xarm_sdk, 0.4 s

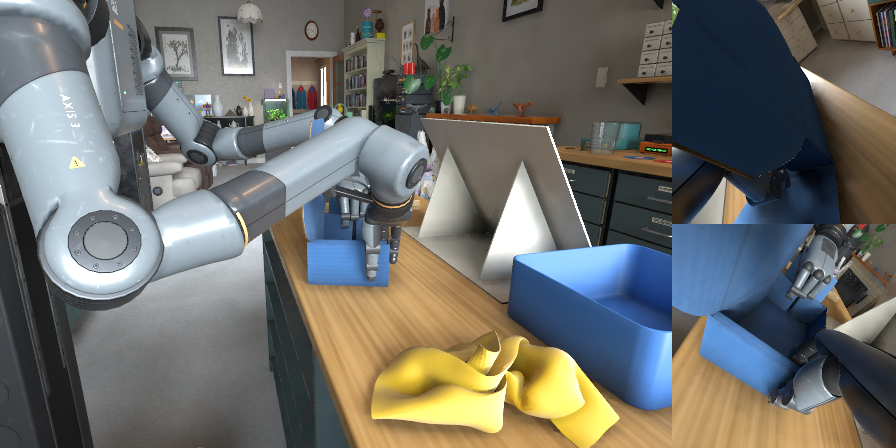R 484 -133 832, -5 2 -100, 36 93 0, 5, tips 20 35 125, 24 56 122, 6 57 121, -17 100 121. L 502 82 841, -1 -9 -100, 6 99 -9, 0, tips 16 -44 106, 25 -58 109, 6 -45 63, -14 -43 56. Base. Camera 250 -753 1096, 25 93 -27, 96 -26 -1
right.set_servo_cartesian([484.3, -132.8, 831.8, 179.9, -3.0, 158.6])
right.set_gripper_position(46)
right.move_thumb(19.9, 34.6, 125.4)
right.move_index(24.4, 56.0, 122.3)
right.move_middle(5.6, 56.7, 120.8)
right.move_ring(-17.3, 99.7, 120.9)
left.set_servo_cartesian([501.7, 81.8, 840.6, -174.9, -0.2, 176.3])
left.set_gripper_position(0)
left.move_thumb(15.9, -44.3, 105.6)
left.move_index(24.9, -57.7, 109.0)
left.move_middle(5.6, -44.8, 63.0)
left.move_ring(-13.6, -43.0, 56.2)
base.move(0.0, 0.0, 0.0)

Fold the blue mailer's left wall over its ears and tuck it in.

right.set_servo_cartesian([485.2, -129.3, 832.2, 179.5, -3.2, 158.5])
right.set_gripper_position(45)
right.move_thumb(19.9, 33.7, 125.3)
right.move_index(24.4, 56.4, 122.7)
right.move_middle(5.6, 57.2, 121.2)
right.move_ring(-17.5, 99.9, 120.7)
left.set_servo_cartesian([502.8, 81.8, 838.0, -174.9, -0.4, 176.3])
left.move_thumb(24.0, -64.0, 90.2)
left.move_index(23.9, -38.5, 95.3)
left.move_middle(5.6, -44.8, 62.9)
left.move_ring(-13.4, -42.5, 56.7)
base.move(0.0, 0.0, 0.1)
